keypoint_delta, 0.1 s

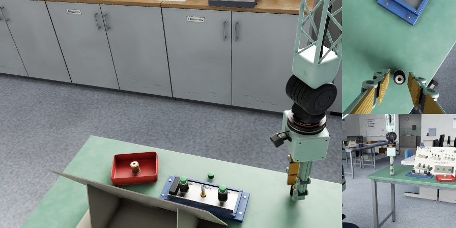R 271 876 708, 0 100 0, -4 0 100, 45. Camera 921, -7 63 78, 99 11 0

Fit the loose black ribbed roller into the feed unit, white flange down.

R501503501500501499500501499
